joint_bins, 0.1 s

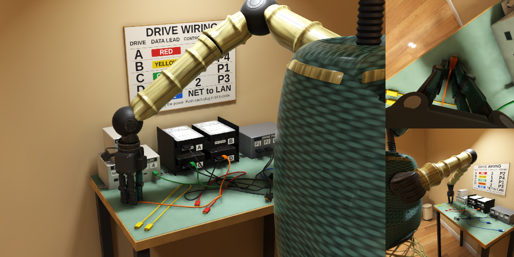R joints 113 -3 52 92 -64 -52 44, 675 213 21, 2 2 -100, 57 -82 0, 20. Torso joints 596. Base. Camera -494 692 619, 82 -49 -30, -52 -85 -3

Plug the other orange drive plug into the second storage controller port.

128 128 128 128 128 128 128 46 128 128 128 128
